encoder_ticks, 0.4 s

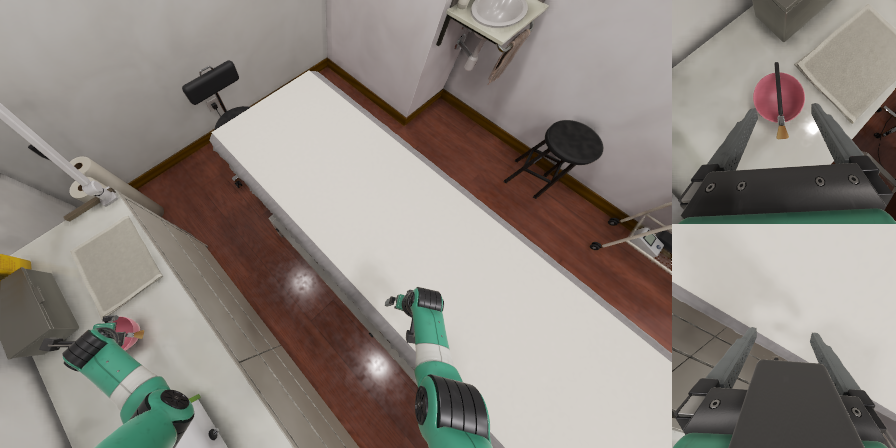R joints -5 31 24 0 -55 5, 359 -170 50, 0 0 -100, 0 -100 0, 80. L joints 79 4 81 -14 -53 -142, 29 608 135, -10 54 -84, 94 33 11, 80. Torso joints 496. Base. Camera 253 17 911, 35 11 -93, 31 -95 0
1994,2406,2316,2048,1422,2102,80,2950,2088,2965,1885,1441,428,80,496,0,0,2048

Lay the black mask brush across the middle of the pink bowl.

done
